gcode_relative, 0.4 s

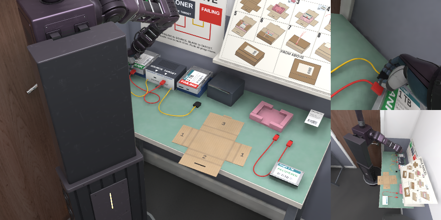R 413 -358 43, 0 2 -100, 83 56 1, 19, tips 15 25 104, 19 58 105, 5 57 105, -9 36 47, -18 35 43. Base. Camera -996 261 1138, 65 -38 -66, -51 -86 -1

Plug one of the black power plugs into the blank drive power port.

G91 G1 X1.5 Y-1.3 Z0.4 A0.2 B-0.1 C-2.0 S4.6
M100 (thumb) -1.9 -0.4 -0.9
M100 (index) 0.4 -0.9 -0.7
